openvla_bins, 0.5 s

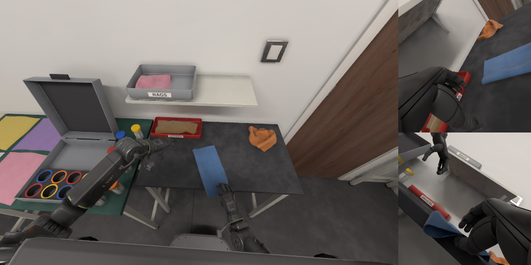R 93 264 682, -24 -25 94, -17 -94 -29, 15, tips 13 28 103, 18 54 105, 4 56 105, -11 53 102, -23 54 91. L -138 90 668, 12 52 85, -66 68 -32, 59, tips 13 -3 105, 18 -75 105, 3 -75 105, -11 -76 102, -23 -78 91. Base. Camera 709, 0 -63 -78

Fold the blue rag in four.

129 131 129 128 128 128 11 128 131 128 128 121 128 128 123 128 128 123 128 128 123 128 128 128 128 128 128 128 187 128 128 128 128 128 128 128 128 128 128 128 128 128 128 128 128 128 128
